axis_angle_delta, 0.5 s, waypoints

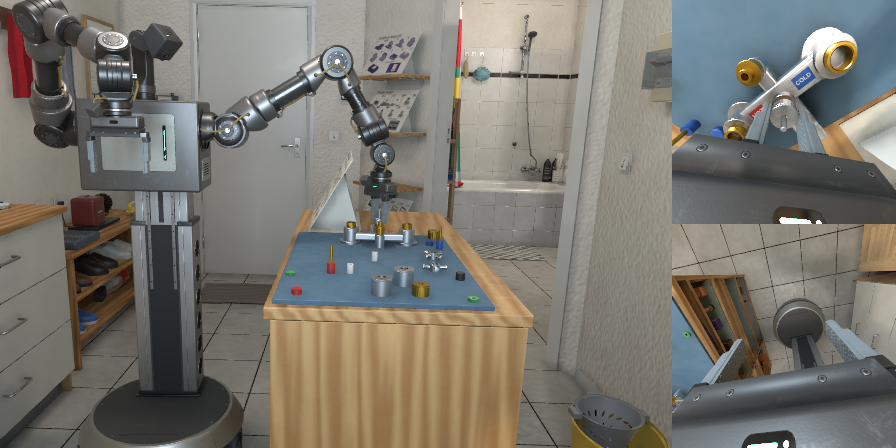R 453 61 1144, 0 0 -100, 0 -100 0, 110. L 43 731 950, 0 0 -100, -82 -57 0, 34. Base. Camera 1725 524 1292, -98 4 -21, 3 100 3

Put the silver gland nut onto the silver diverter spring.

right position: 0.0 0.0 0.0
left position: 0.1 -0.1 0.0; rotation: -0.01 0.00 1.00 12.6; gripper: 4.5
base: 0.0 0.0 0.0
